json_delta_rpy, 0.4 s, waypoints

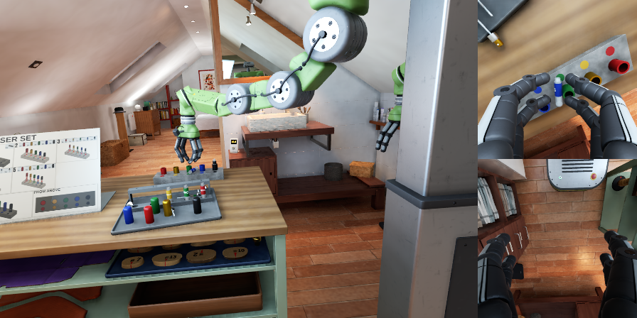R 356 -155 128, 0 0 -100, 0 100 0, 126, tips 18 -74 147, 18 74 147, -18 74 147, -18 -74 147. L 503 647 98, -2 9 -100, 47 88 7, 20, tips 18 18 146, 18 -18 146, -18 -18 146, -18 19 146. Base. Camera -585 448 369, 97 -1 -25, -3 -100 -7

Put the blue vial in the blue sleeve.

{"right": {"rotation": {"roll": 0.1, "pitch": 0.0, "yaw": 0.0}}, "left": {"position": {"x": -4.7, "y": 4.9, "z": -12.5}, "rotation": {"roll": -2.8, "pitch": -2.2, "yaw": 5.1}, "grip": 0.17, "thumb": {"thumb_x": 0.0, "thumb_y": 1.0, "thumb_z": 0.0}, "index": {"index_x": 0.0, "index_y": -0.1, "index_z": 0.2}, "middle": {"middle_x": 0.0, "middle_y": -0.1, "middle_z": 0.2}, "ring": {"ring_x": 0.0, "ring_y": -0.1, "ring_z": 0.1}}, "base": {"forward": 0.1, "left": 0.0, "turn_left": 0.0}}
